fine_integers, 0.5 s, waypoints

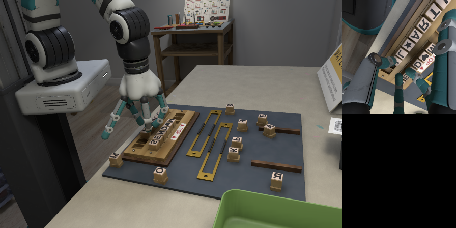R 373 -197 70, 0 5 -100, 81 -58 -3, 28, tips 0 -22 147, 107 -35 134, 13 18 146, -13 17 147, -108 -35 134. Base. Camera 523 -822 408, -12 89 -45, 99 8 -10
37280,-19725,6969,-27535,-14153,-361,2761,0,-2184,14652,10712,-3466,13434,1284,1773,14634,-1292,1742,14653,-10797,-3524,13362,0,0,0

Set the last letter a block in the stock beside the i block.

56534,-18855,7482,-27449,-15038,585,2809,0,-2192,14652,11128,-3591,13021,1291,1776,14652,-1299,1753,14651,-11250,-3701,12908,-2,4,0
